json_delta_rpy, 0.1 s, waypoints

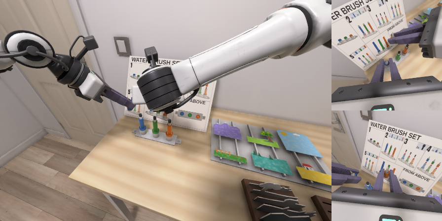R 547 -69 1025, 82 -9 -57, -11 -99 -1, 18. L 535 36 1020, 30 -57 -77, -89 -46 0, 19. Base. Head -12 38. Camera 154 -18 1270, 77 -16 -62, -21 -98 0

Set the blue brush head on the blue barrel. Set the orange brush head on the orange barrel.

{"right": {"position": {"x": -68.4, "y": -31.8, "z": -20.4}, "rotation": {"roll": -0.5, "pitch": 0.1, "yaw": -4.5}, "grip": 0.09}, "left": {"position": {"x": 1.0, "y": -34.2, "z": -21.7}, "rotation": {"roll": 0.0, "pitch": 0.0, "yaw": -4.0}, "grip": 0.10}, "base": {"forward": -0.3, "left": 0.0, "turn_left": -0.1}, "head": {"pan": 0.4, "tilt": 0.0}}
